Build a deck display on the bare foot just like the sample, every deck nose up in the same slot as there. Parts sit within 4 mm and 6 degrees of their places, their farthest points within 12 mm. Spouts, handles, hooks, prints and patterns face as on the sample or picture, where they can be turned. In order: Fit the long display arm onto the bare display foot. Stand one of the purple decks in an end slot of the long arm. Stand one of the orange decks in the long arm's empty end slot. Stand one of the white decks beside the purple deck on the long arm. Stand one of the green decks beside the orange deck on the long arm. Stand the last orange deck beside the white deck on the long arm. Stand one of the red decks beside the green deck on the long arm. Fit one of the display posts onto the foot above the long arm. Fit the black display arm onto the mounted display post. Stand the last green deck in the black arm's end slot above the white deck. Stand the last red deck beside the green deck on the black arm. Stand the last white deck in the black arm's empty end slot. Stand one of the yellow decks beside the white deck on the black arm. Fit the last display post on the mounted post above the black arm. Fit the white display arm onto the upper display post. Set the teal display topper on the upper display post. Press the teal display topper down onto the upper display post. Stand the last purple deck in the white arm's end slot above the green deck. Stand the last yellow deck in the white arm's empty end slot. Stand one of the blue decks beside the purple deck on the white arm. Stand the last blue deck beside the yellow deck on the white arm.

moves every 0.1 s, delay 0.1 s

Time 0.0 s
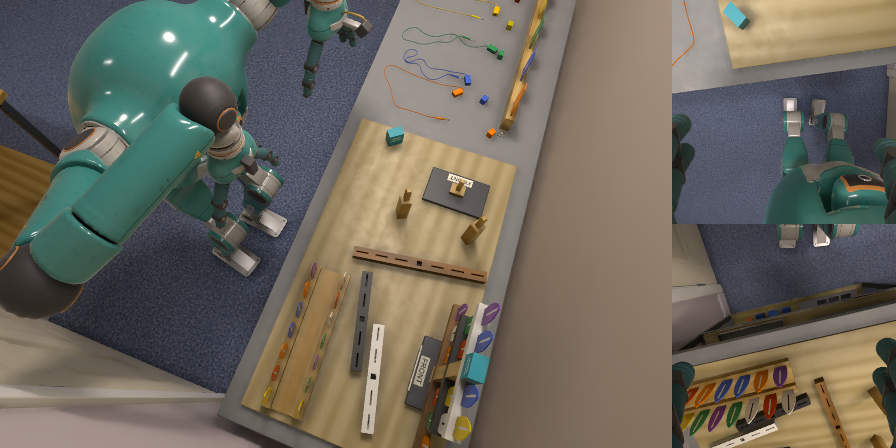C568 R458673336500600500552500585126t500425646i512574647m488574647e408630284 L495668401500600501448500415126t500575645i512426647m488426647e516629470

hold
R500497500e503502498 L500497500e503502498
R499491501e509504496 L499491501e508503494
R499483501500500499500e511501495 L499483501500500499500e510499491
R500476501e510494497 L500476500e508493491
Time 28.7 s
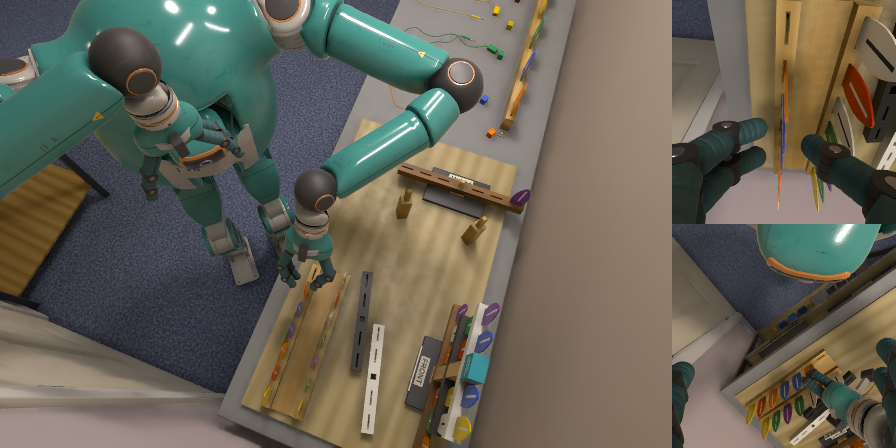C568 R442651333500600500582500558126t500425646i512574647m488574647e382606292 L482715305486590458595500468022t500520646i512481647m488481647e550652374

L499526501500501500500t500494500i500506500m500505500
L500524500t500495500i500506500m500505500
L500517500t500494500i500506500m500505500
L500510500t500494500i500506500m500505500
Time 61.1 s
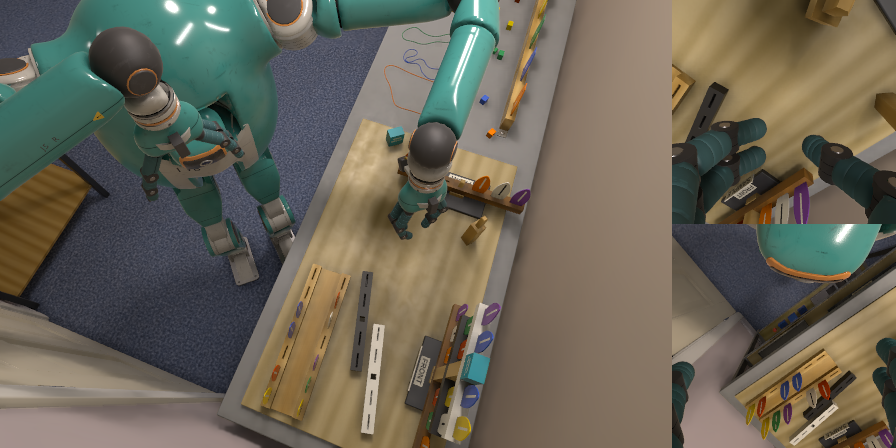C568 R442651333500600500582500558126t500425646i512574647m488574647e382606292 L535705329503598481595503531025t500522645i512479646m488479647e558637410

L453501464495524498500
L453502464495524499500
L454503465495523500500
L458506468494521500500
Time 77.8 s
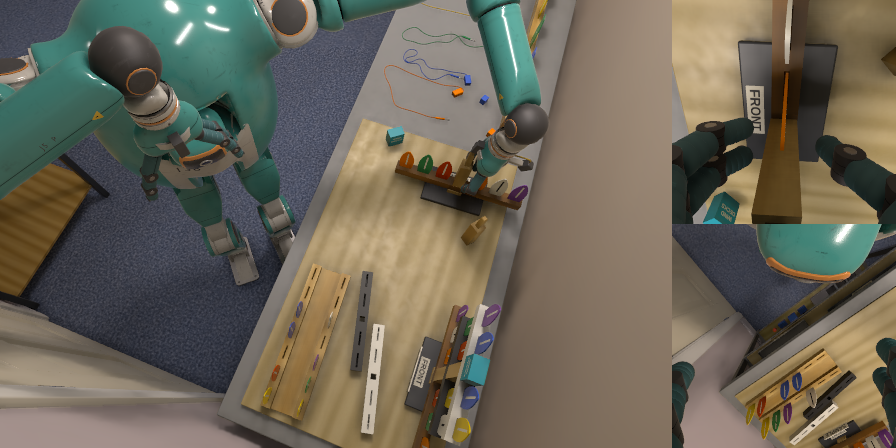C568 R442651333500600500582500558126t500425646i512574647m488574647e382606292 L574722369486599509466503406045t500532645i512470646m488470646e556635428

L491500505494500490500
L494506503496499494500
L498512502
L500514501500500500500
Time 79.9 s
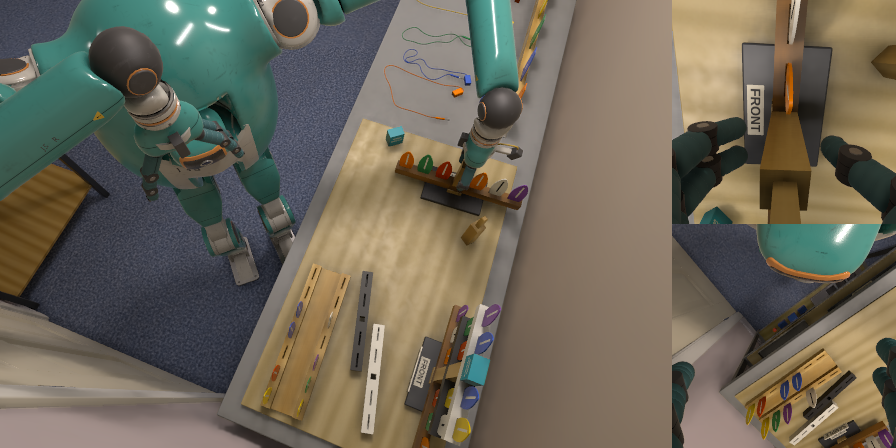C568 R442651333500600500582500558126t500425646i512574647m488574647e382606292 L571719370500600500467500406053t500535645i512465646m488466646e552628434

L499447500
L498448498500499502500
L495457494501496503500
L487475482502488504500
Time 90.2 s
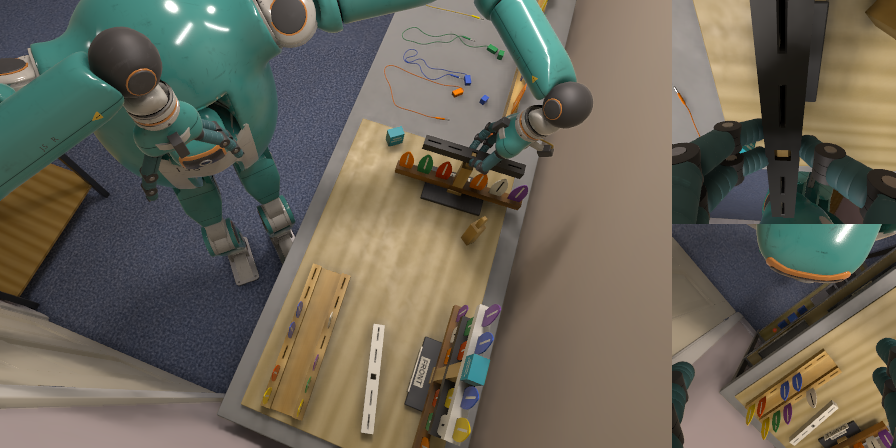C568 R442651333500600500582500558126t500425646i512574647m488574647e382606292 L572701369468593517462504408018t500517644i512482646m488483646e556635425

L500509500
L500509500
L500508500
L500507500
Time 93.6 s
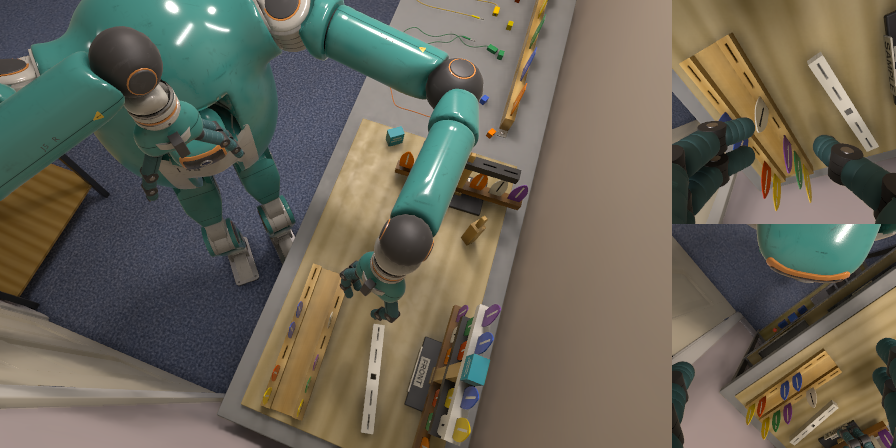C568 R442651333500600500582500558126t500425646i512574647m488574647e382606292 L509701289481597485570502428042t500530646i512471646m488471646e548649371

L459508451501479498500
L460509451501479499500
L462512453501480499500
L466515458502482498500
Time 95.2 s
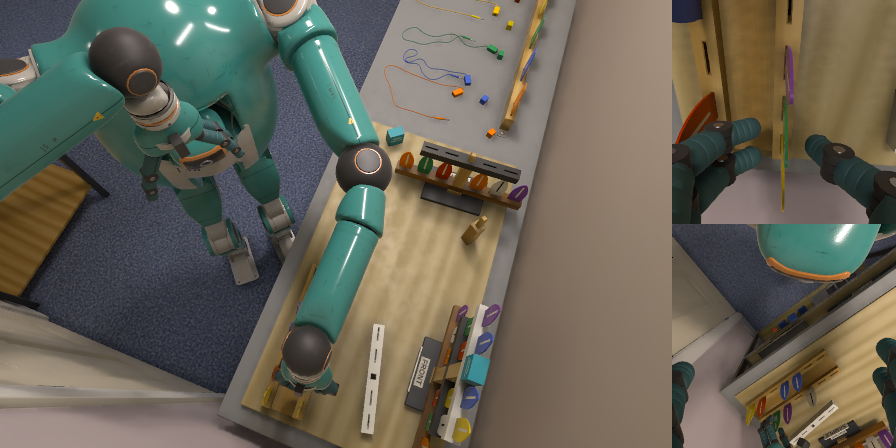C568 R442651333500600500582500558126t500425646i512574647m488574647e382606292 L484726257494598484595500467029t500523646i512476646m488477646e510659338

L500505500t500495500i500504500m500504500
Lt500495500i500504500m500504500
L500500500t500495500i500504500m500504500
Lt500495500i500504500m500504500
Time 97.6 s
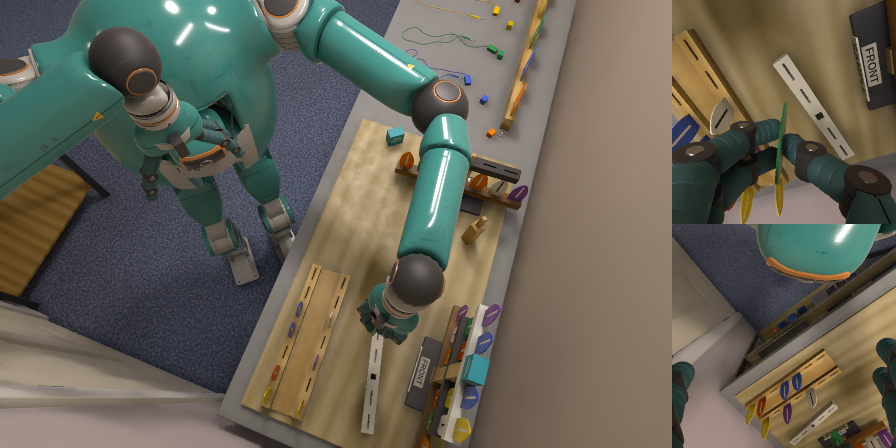C568 R442651333500600500582500558126t500425646i512574647m488574647e382606292 L520703283485598489566502425000t500505645i512491646m488492647e541649361

L542489543501517500500
L541489543501517500500
L540489544501518500500
L541489544501518500500
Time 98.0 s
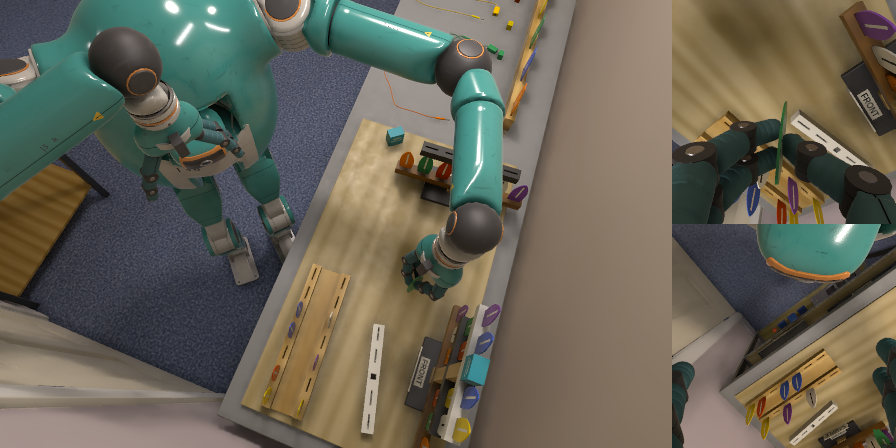C568 R442651333500600500582500558126t500425646i512574647m488574647e382606292 L538698303483598494544502410000t500505645i512491646m488492647e552646379

L541489543501517500500
L541490543501517500500
L541490543501518500500
L540490543501518500500
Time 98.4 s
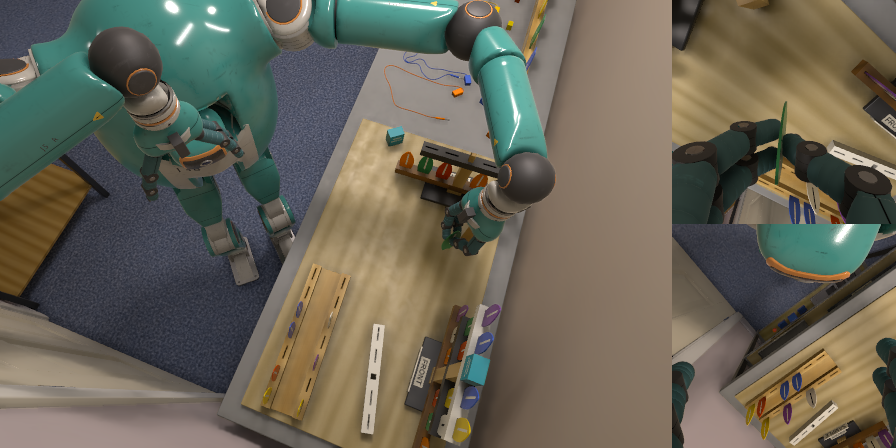C568 R442651333500600500582500558126t500425646i512574647m488574647e382606292 L556693323482598500519503402000t500505645i512491646m488492647e557642395

L540490544501517500500
L541489544501517499500
L541490544501518499500
L540491543501518500500
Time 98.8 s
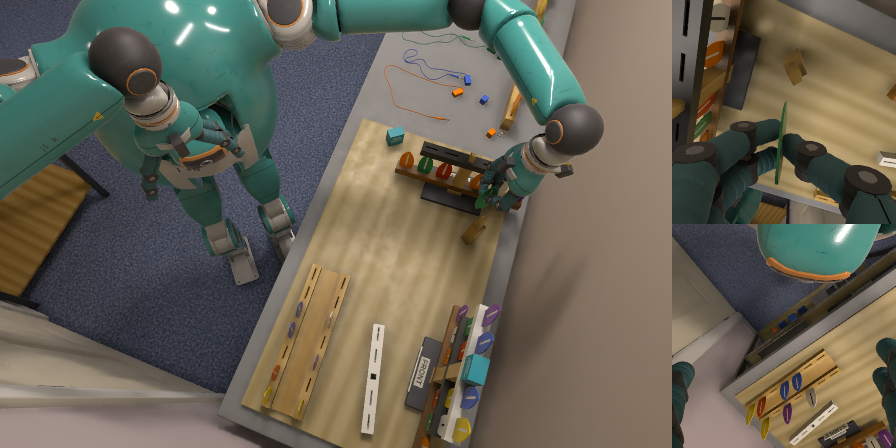C568 R442651333500600500582500558126t500425646i512574647m488574647e382606292 L574689343483598506492505400000t500505645i512491646m488492647e558638408

L539493541501517500500
L535495537500515499500
L524504526500511499500
L513511514501506499500
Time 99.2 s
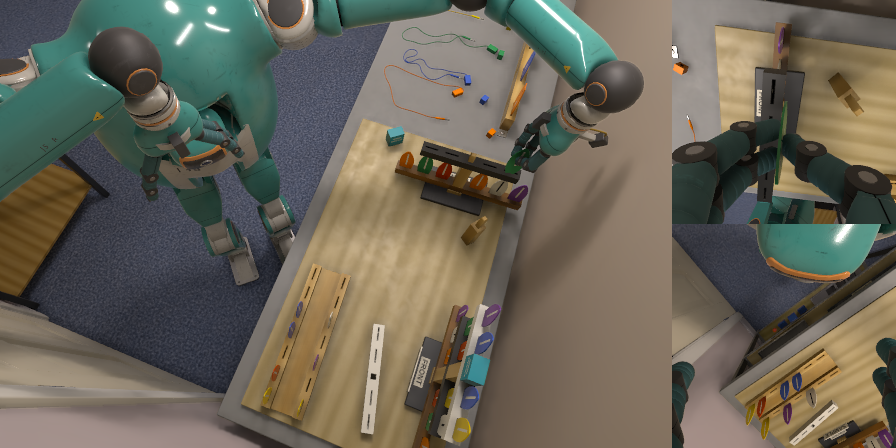C568 R442651333500600500582500558126t500425646i512574647m488574647e382606292 L590686361485598510469505405000t500505645i512491646m488492647e557635416

L505509505
hold
L500500500500500500500
hold
hold
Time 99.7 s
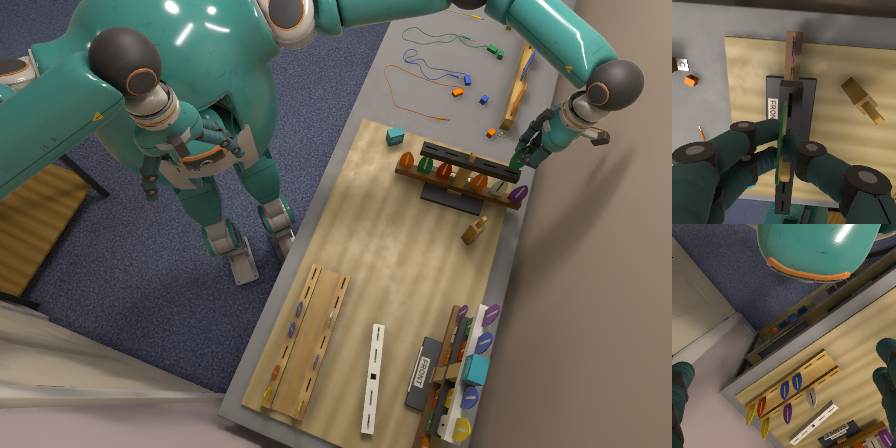C568 R442651333500600500582500558126t500425646i512574647m488574647e382606292 L592689363486598511466506406000t500505645i512491646m488492647e557635418

L499501497501503500500
L498501495502506501500
L499503496
L500504499
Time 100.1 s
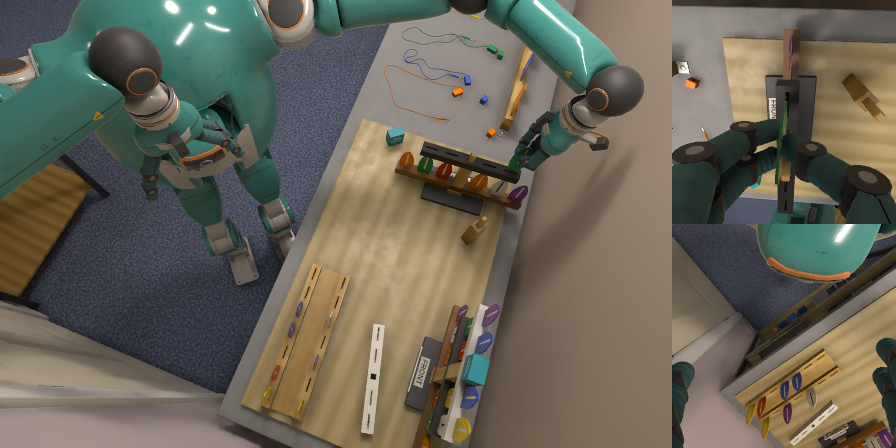C568 R442651333500600500582500558126t500425646i512574647m488574647e382606292 L591689362485598514461507408000t500505645i512491646m488492647e557636416

L500505501
L500506501
L500506500i500510495
L500505499
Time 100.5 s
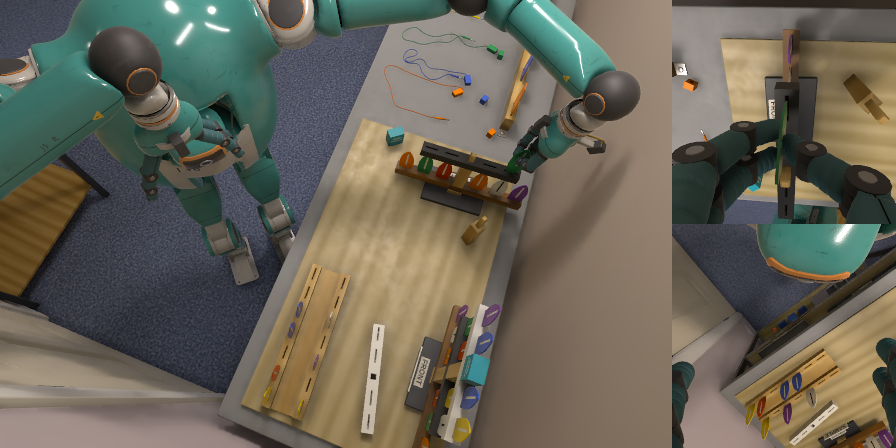C568 R442651333500600500582500558126t500425646i512574647m488574647e382606292 L592692362485598514461507408000t500505645i512491646m488492647e558637415

L500505500
L500506500
L500504500
L500502500
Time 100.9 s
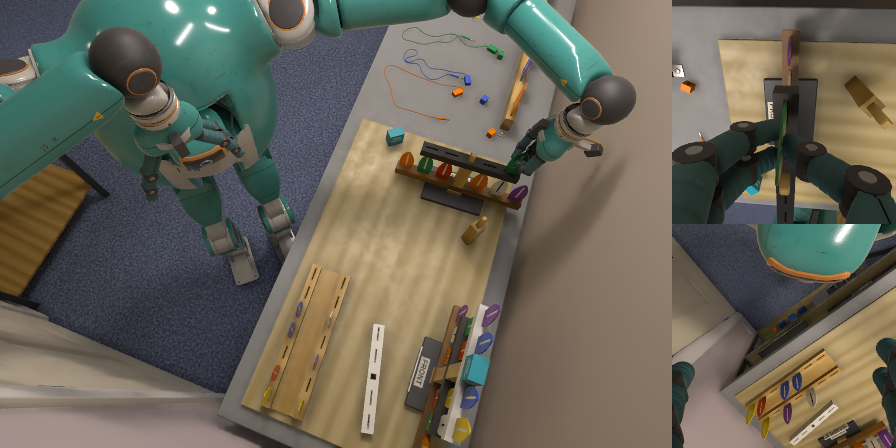C568 R442651333500600500582500558126t500425646i512574647m488574647e382606292 L592694362485598514461507408000t500505645i512491646m488492647e558637416

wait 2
Lt500489495
L500500500t500495498i500505498m500505498
L500501500t500501500i500499500m500499500
Lt500501500i500498500m500498500
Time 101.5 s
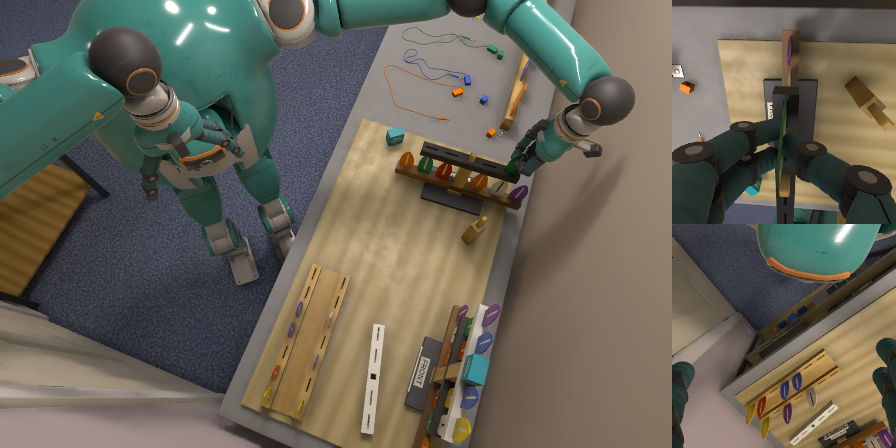C568 R442651333500600500582500558126t500425646i512574647m488574647e382606292 L592695362485598514461507408000t500506646i512491646m488492647e558638416

L500498500t500502500i500497500m500497500
L500486500t500503500i500496500m500496500
L499474499t500511500i500492500m500492500
L494468497500498500500t500514499i500489500m500490499
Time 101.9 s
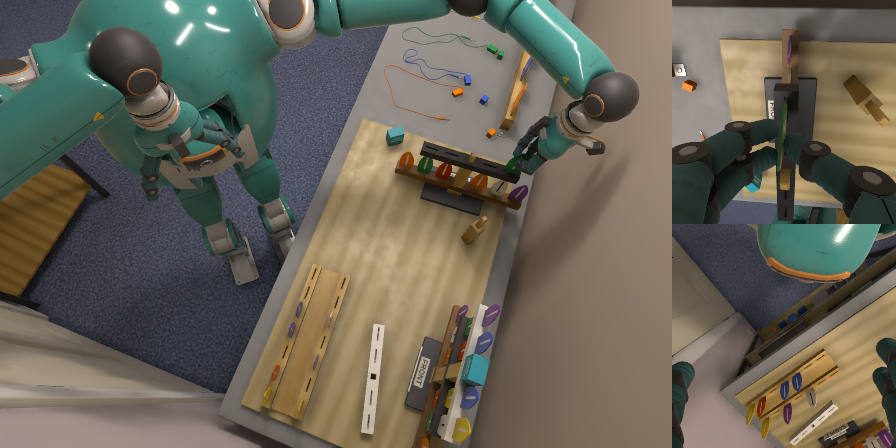C568 R442651333500600500582500558126t500425646i512574647m488574647e382606292 L592691362485598514461507408005t500509646i512487646m488488647e558637416

L487470492500495500500i500493500
L472481479499490500500t500506500m500495500e499492496
L458493467499485500500
L451502463499482500500
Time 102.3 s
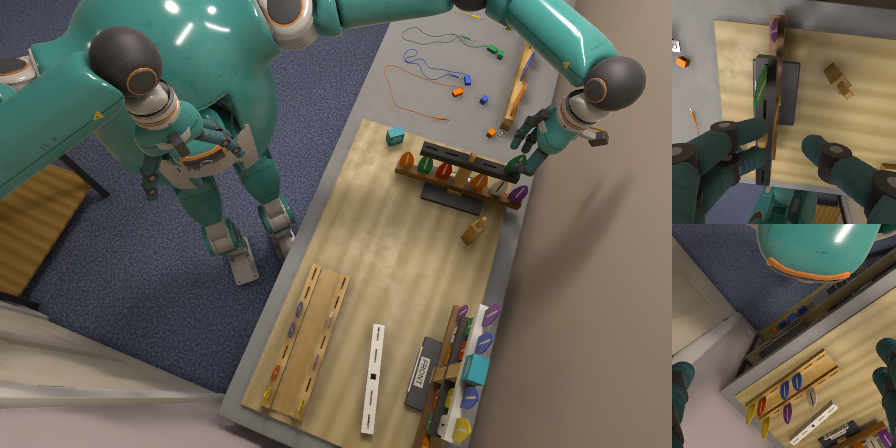C568 R442651333500600500582500558126t500425646i512574647m488574647e382606292 L583680355484598511472506404026t500522645i512479646m488479646e557633414

L450507461499481501500
L450509461499480501500
L450510461499480500500
L449510461499480500500
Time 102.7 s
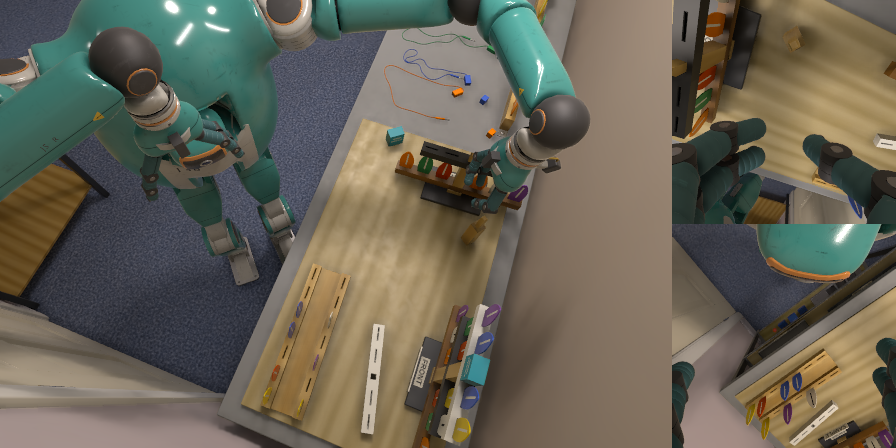C568 R442651333500600500582500558126t500425646i512574647m488574647e382606292 L561683337482598505500505400026t500522646i512479646m488479647e557635409

L450511462499480501500
L450512462499481501500e496507470
L450512461499481500500
L450512461500480500500
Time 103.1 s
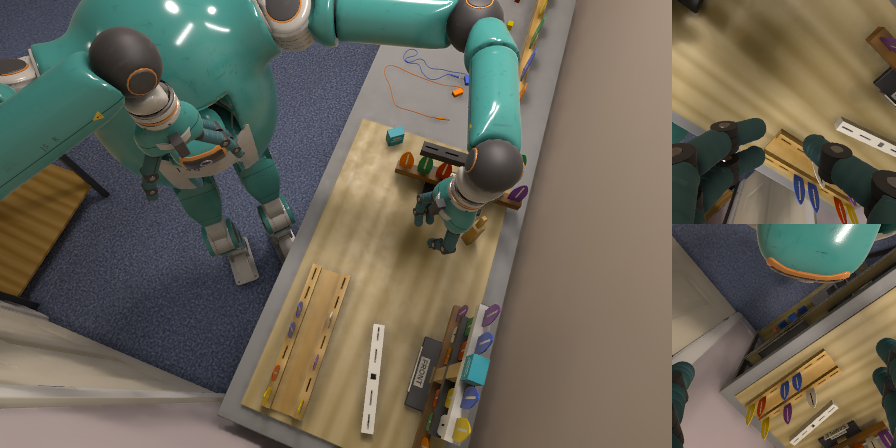C568 R442651333500600500582500558126t500425646i512574647m488574647e382606292 L538688319482598498529504404026t500522646i512479646m488479647e557639396

L450512462500480500500
L450512461499481500500
L450512461499481500500
L450513462499480500500
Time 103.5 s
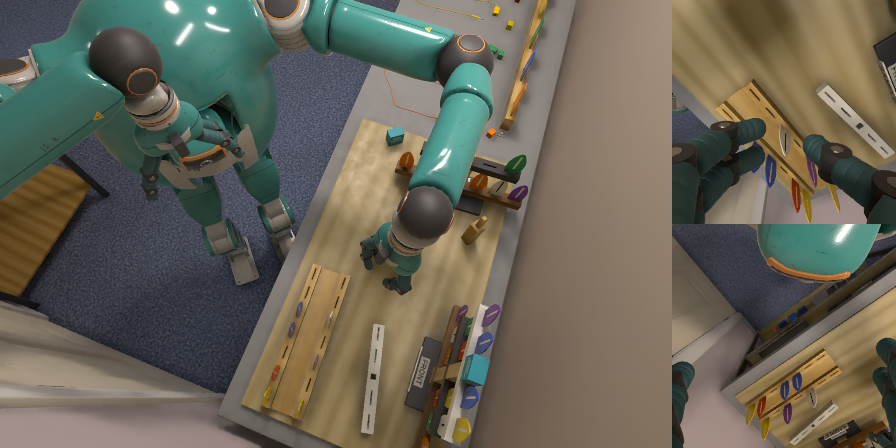C568 R442651333500600500582500558126t500425646i512574647m488574647e382606292 L516694302484598493555503417026t500522646i512479646m488479647e552643378

L450513461499480499500
L450512461499481499500
L449512462499481500500
L450514462499481500500
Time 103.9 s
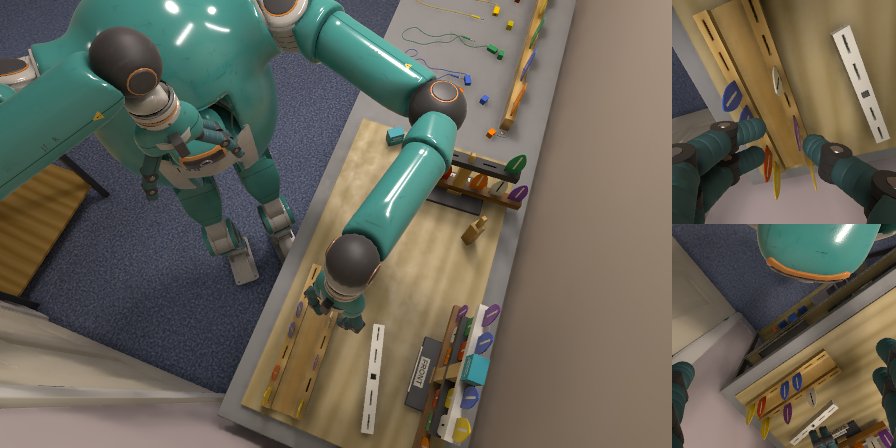C568 R442651333500600500582500558126t500425646i512574647m488574647e382606292 L494699284488599488577502436026t500522646i512479646m488479647e539647359

L450515462499481499500
L452517464499481499500
L457519467499483499500
L472525478499489500500
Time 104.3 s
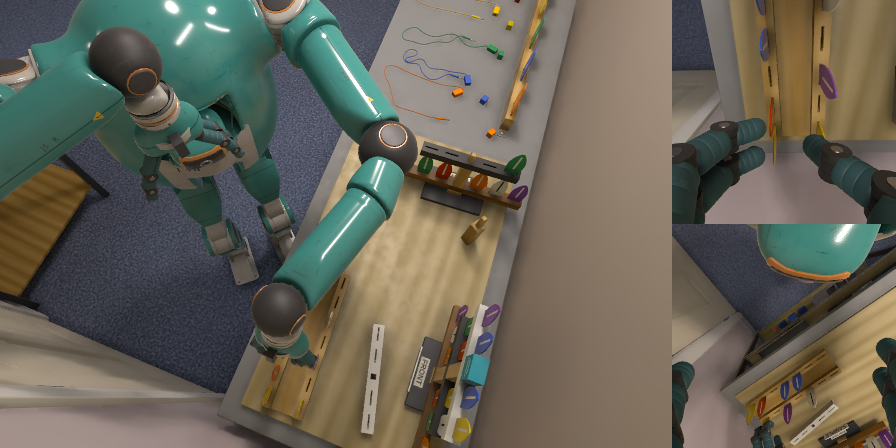C568 R442651333500600500582500558126t500425646i512574647m488574647e382606292 L473706267493599485592500461026t500522646i512479646m488479647e519650341

L488528490499495500500
L498519497
hold
hold
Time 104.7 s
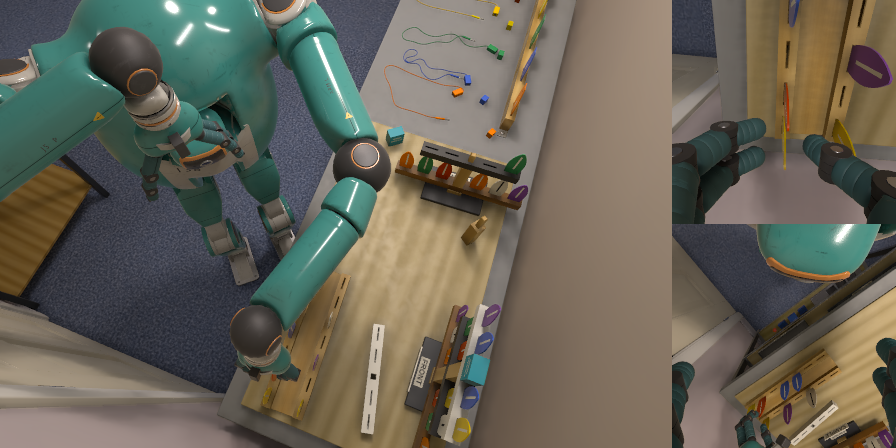C568 R442651333500600500582500558126t500425646i512574647m488574647e382606292 L467715263495598483595500468026t500522646i512479646m488479647e509654336

hold
L501511500t500495500i500503500m500504500
L501522500t500494500i500504500m500505500
L500526501t500494500m500505500
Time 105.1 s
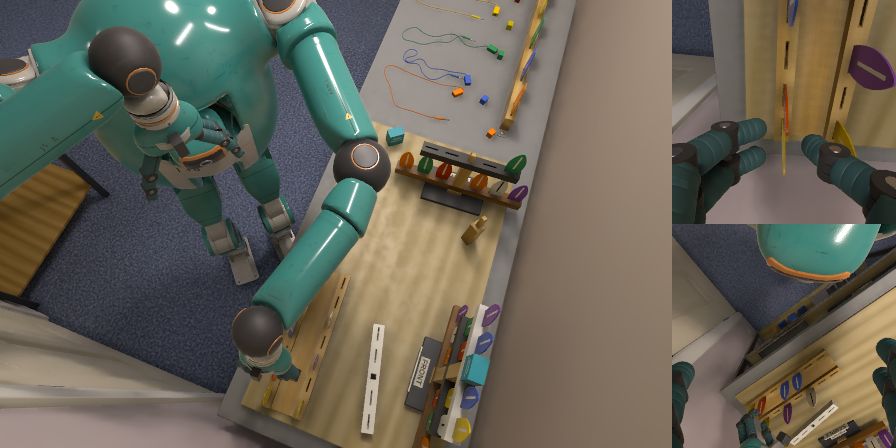C568 R442651333500600500582500558126t500425646i512574647m488574647e382606292 L467718263494598483595500467023t500520646i512480646m488480647e509655337

L500523500t500494500i500504500m500505500
L500517500t500494500i500504500m500505500
L500511500t500494500i500504501m500505500
Lt500494500i500504501m500506500
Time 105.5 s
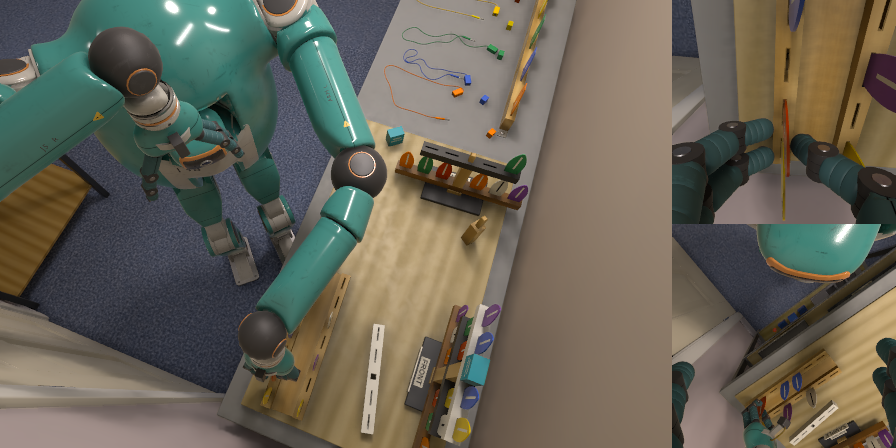C568 R442651333500600500582500558126t500425646i512574647m488574647e382606292 L467727263494598483595500467010t500513646i512485646m488486647e508661337

Lt500494500i500505500m500506500
Lt500495500i500506500m500506500
Li500506500m500506500
Lt500500499i500506499m500501499
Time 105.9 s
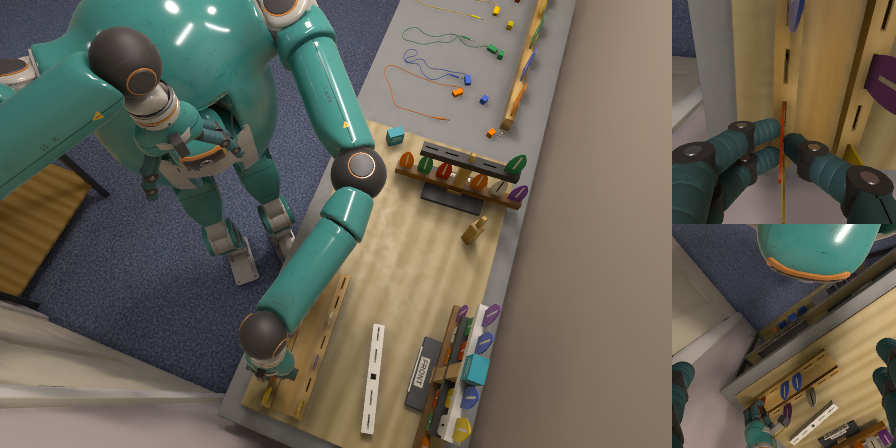C568 R442651333500600500582500558126t500425646i512574647m488574647e382606292 L467728263494598483595500467000t500507646i512490647m488491648e508661337

L500499500t500495498i500503499m500504498
L500491500t500489495i500505497m500507497
L502480501501501500500t500485493i500507496m500510496
L510471507501505500500t500485493i500509495m500511495
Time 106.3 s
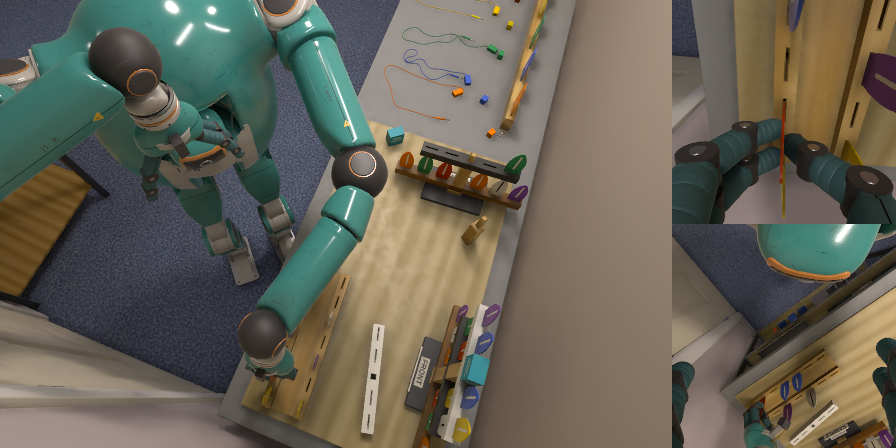C568 R442651333500600500582500558126t500425646i512574647m488574647e382606292 L467725263494598483595500467000t500506646i512491647m488492647e508660337

L520466514500509501500i500510495
L532467523500513501500m500512495
L541470530501516501500t500487494
L545474533501518501500
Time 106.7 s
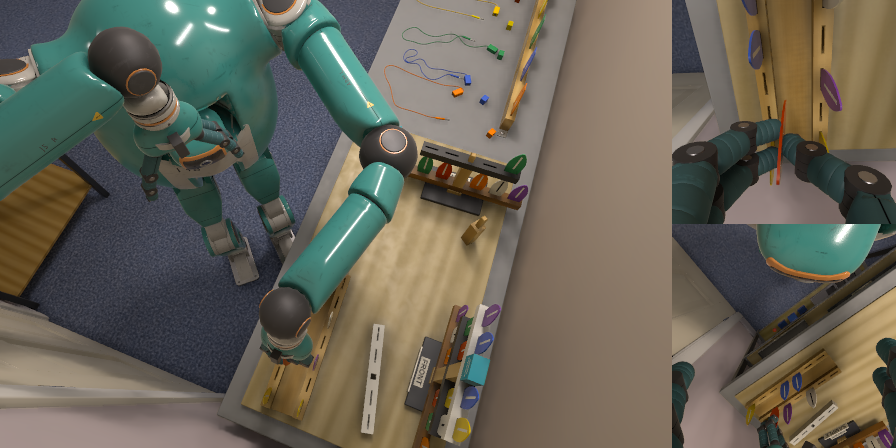C568 R442651333500600500582500558126t500425646i512574647m488574647e382606292 L478711271491598485588501453000t500505646i512491646m488492647e520653342

L546477534501519501500
L546480535501518501500
L546483537501518500500
L545486539501518500500
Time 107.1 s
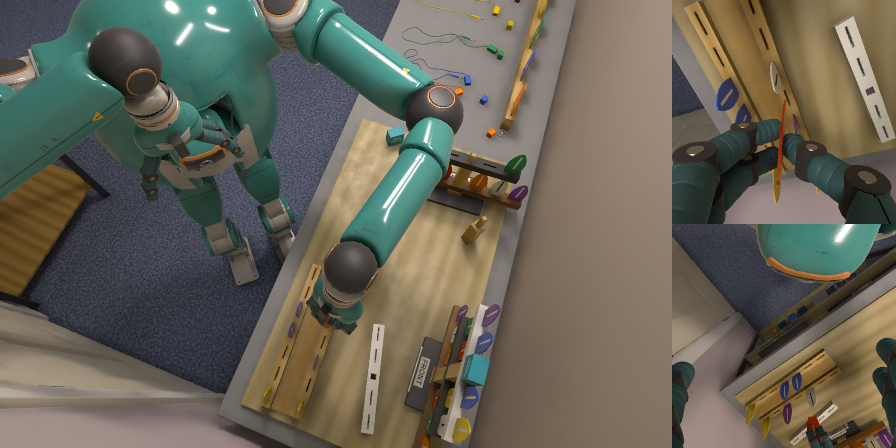C568 R442651333500600500582500558126t500425646i512574647m488574647e382606292 L498701286486598489572502431000t500506646i512491646m488492647e539649358

L545487539501518501500
L545488540501518500500
L545490540501518500500
L544491540501518500500
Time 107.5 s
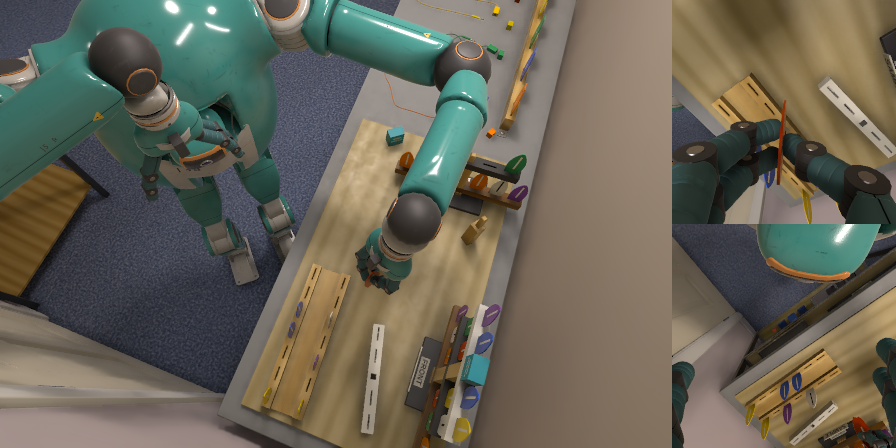C568 R442651333500600500582500558126t500425646i512574647m488574647e382606292 L518695305483598493550502414000t500506646i512491646m488492647e551645377

L544491541501518500500e513487541
L544491541502518500500e510487541
L545491541502518500500e507489539
L544492541501518500500e504489537
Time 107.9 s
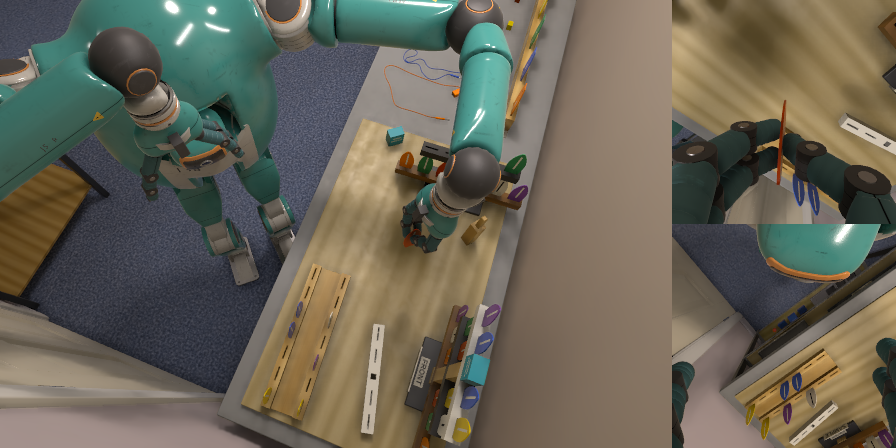C568 R442651333500600500582500558126t500425646i512574647m488574647e382606292 L537691323482598500525504403000t500506646i512491646m488492647e557640396

L544492541501518500500e502488535
L544492541501518500500
L544493541501518500500
L545491541500518500500
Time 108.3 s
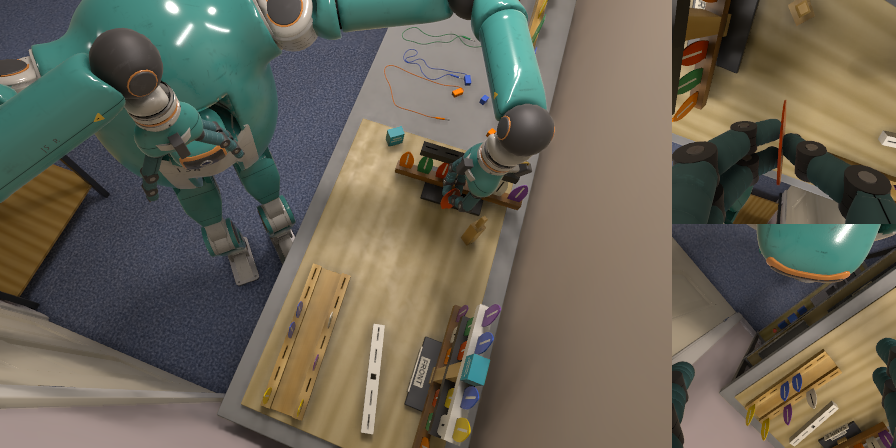C568 R442651333500600501582500558126t500425646i512574647m488574647e382607292 L557688342482598506498505400000t500506646i512491646m488492647e558635411

L543493541501518500500
L541495539501517499500
L538497535501516499500
L527505524501511499500
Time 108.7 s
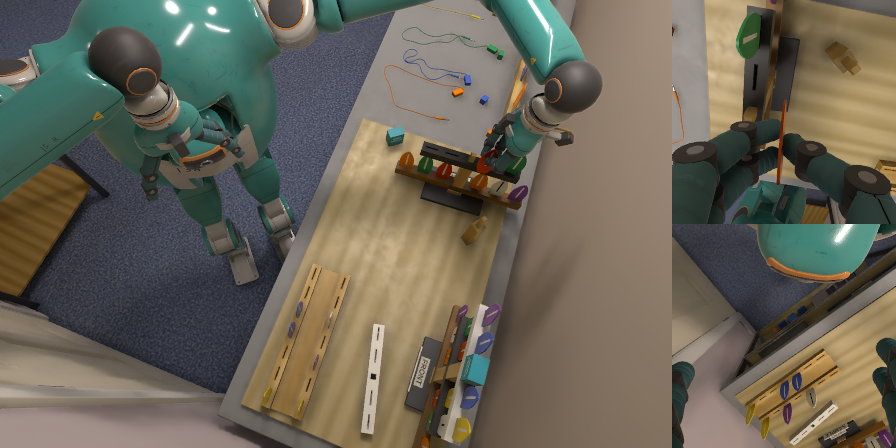C568 R442651333500600500582500558126t500425646i512574647m488574647e382606292 L576685360484598510473506404000t500505646i512491646m488492647e556631423

L515512513501506499500
L506509505
L501503501
hold
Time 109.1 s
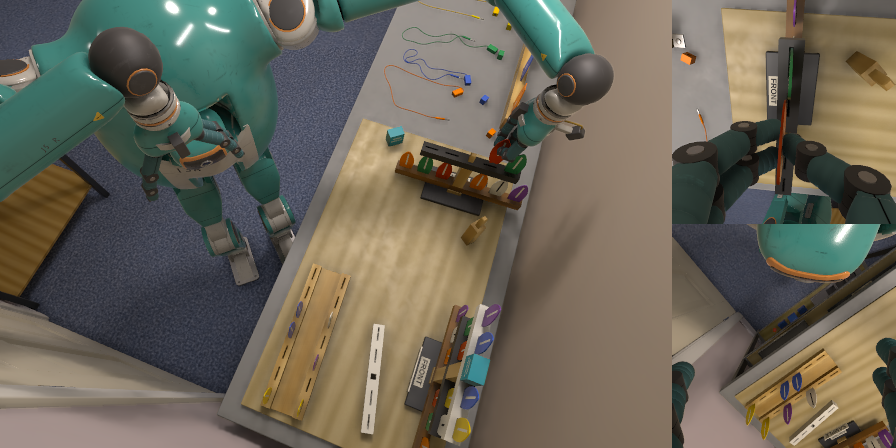C568 R442651333500600500582500558126t500425646i512574647m488574647e382606292 L581688366486598513465507407000t500505646i512491646m488492647e555630425

hold
L500500500500501500500
L499502500499502501500
L498504499499503502500
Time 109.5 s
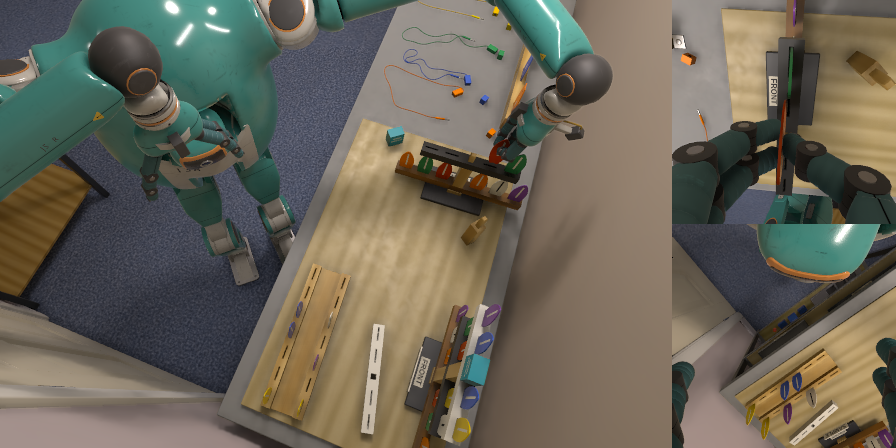C568 R442651333500600500582500558126t500425646i512574647m488574647e382606292 L581688366486598513464507407000t500505646i512491646m488492647e555630425

L499505500
L500506500500501500500
L500506500
L500506500
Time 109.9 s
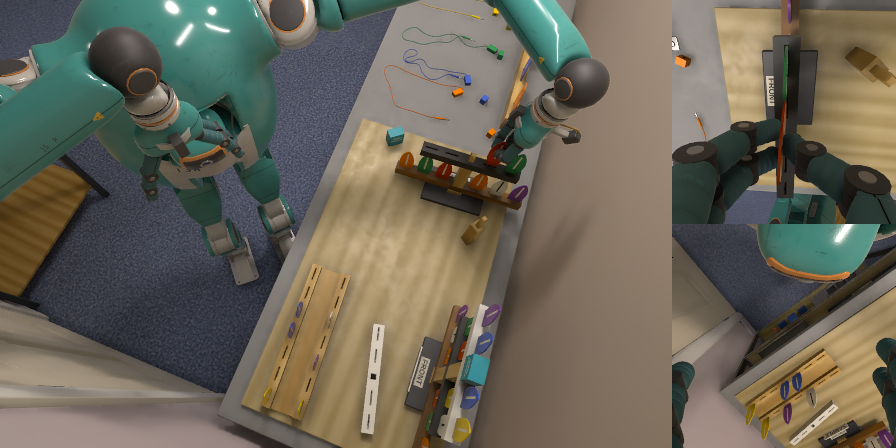C568 R442651333500600500582500558126t500425646i512574647m488574647e382606292 L581691366485598512462506408000t500505646i512491646m488492647e555631425

L500505500
L500505500
L500506500
L500505500
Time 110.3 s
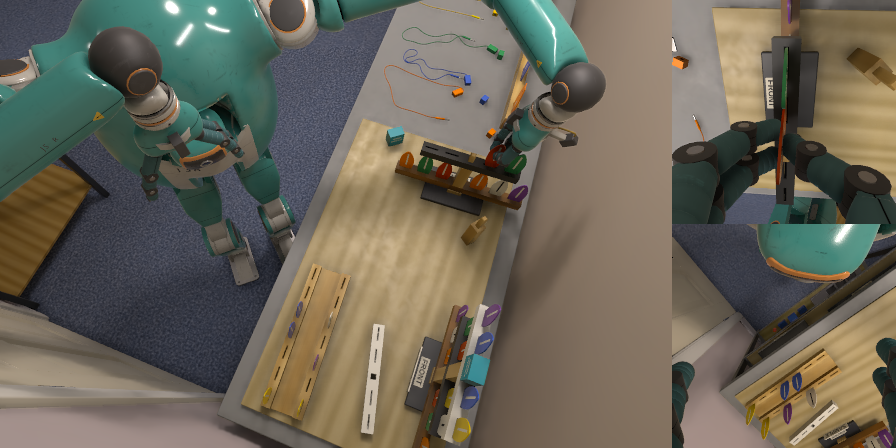C568 R442651333500600500582500558126t500425646i512574647m488574647e382606292 L581693366485598512462506408000t500505646i512491646m488492647e555631425

L500503500
hold
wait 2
L500501500t500493497i500505498m500506497
Lt500500499i500501500m500501500
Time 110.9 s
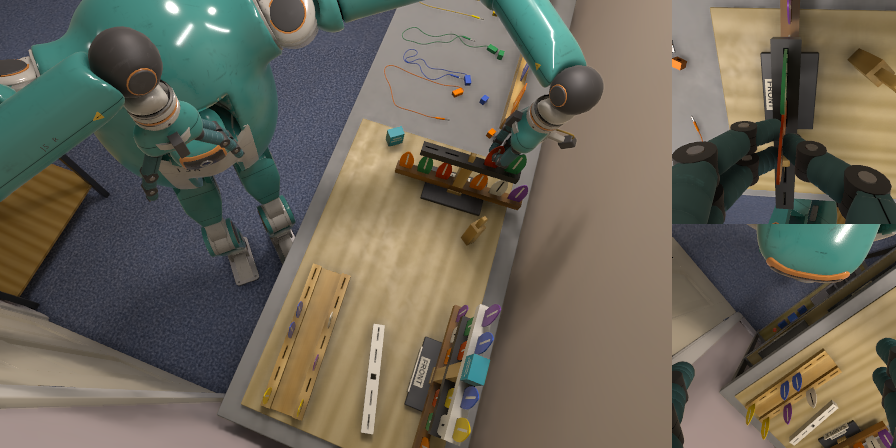C568 R442651333500600500582500558126t500425646i512574647m488574647e382606292 L581694366485598512462506408000t500505646i512491646m488492647e556632425

Lt500502500i500499500m500498500
L500498500t500503500i500497500m500497500
L500486500t500503500i500496500m500496500
L499473499t500509500i500492500m500493500
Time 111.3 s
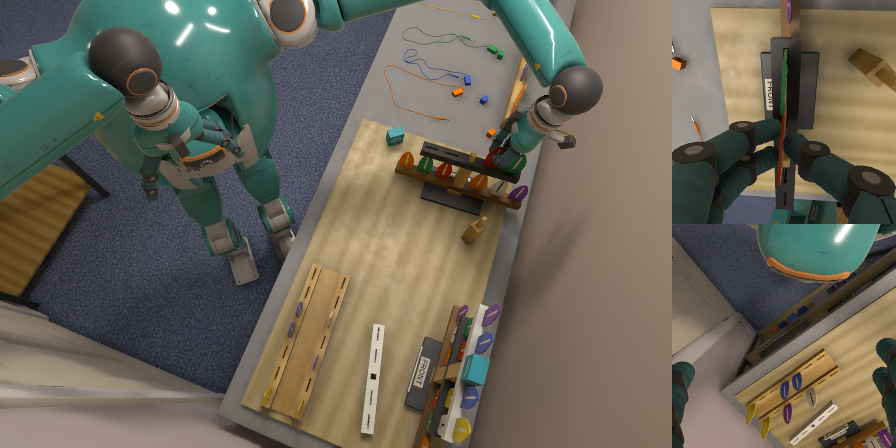C568 R442651333500600500582500558126t500425646i512574647m488574647e382606292 L581694366485598512461506408001t500508646i512490647m488490647e556632425

L495468496500498502500t500513500i500488500m500489500
L488469490500494503500i500492500
L474482477501486504500i500496500
L461496465501478504500
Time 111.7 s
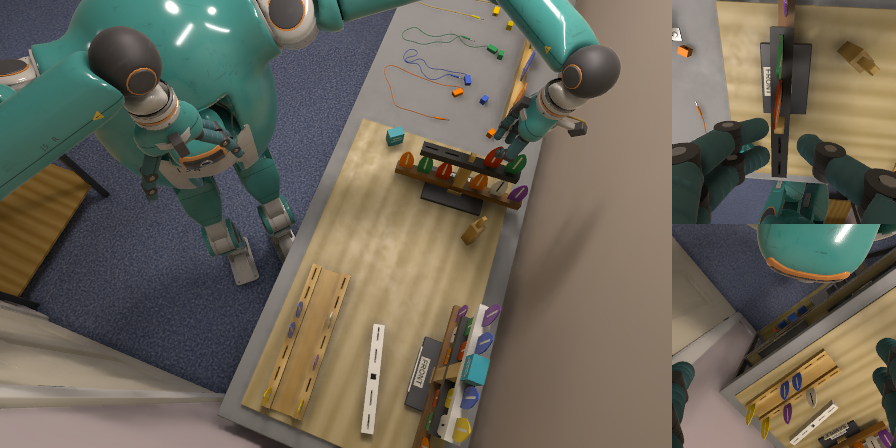C568 R442651333500600500582500558126t500425646i512574647m488574647e382606292 L578681364482598511465505406022t500520646i512480647m488481647e555630424

L455506460500475504500e503505483
L453510459499474504500e502504485
L452514460499473504500
L452517460499473505500
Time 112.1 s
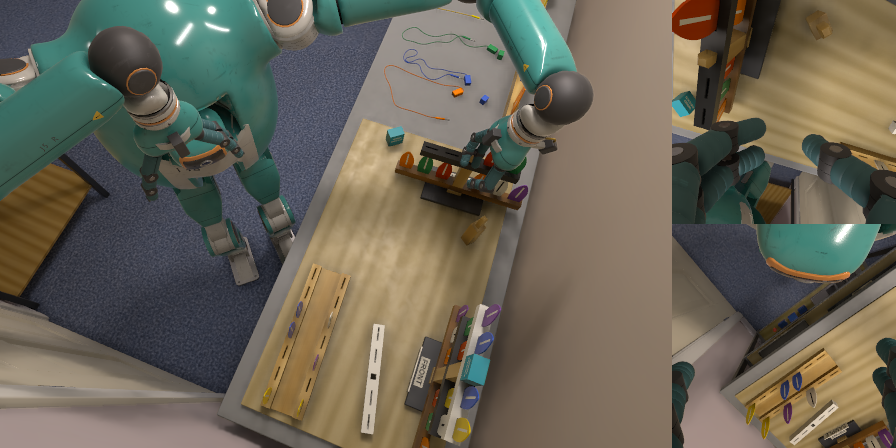C568 R442651333500600500582500558126t500425646i512574647m488574647e382606292 L560682346474597503500504400026t500522646i512479647m488478647e557632417

L453515460498474504500
L453516460498474503500
L453517460498473503500
L453517460498473503500
